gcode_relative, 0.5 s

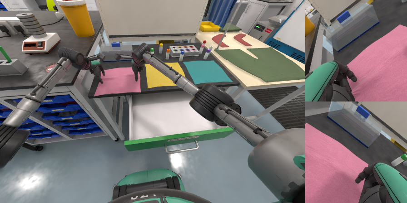R 690 13 847, 0 8 -100, 100 8 1, 38, tips 15 10 124, 15 83 125, 6 43 74, -10 41 66, -21 39 60. L 687 213 850, 2 -8 -100, -100 1 -2, 37, tips 15 -11 124, 15 -83 126, 6 -43 74, -10 -40 66, -22 -39 60. Base. Head -8 42. Camera 154 -11 1249, 61 -10 -78, -14 -99 2

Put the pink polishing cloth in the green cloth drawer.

T1 G91 G1 X0.3 Y0.1 Z-7.8 A0.0 B0.2 C0.0 S38.5
T2 G91 G1 X0.6 Y-0.2 Z-8.5 A0.0 B0.2 C0.0 S38.0
